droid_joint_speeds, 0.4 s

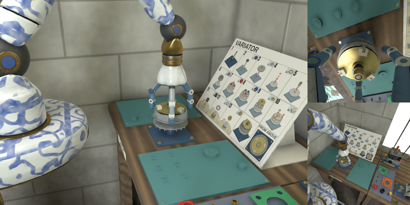R joints -21 32 -16 111 13 39 45, 489 58 890, 0 0 -100, 66 -75 0, 122, tips 0 -69 147, 60 34 147, -60 34 146. Torso joints 544. Base. Camera 205 -702 1265, 26 88 -40, 96 -29 0

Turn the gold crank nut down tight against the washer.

[-0.01, -0.05, -0.02, -0.01, -0.02, 0.06, 0.02, 0.14, 0.000, 0.000, 0.000, 0.000, 0.000, 0.000, 0.000, 0.000, 0.000, 0.000, 0.000, 0.000, 0.000]
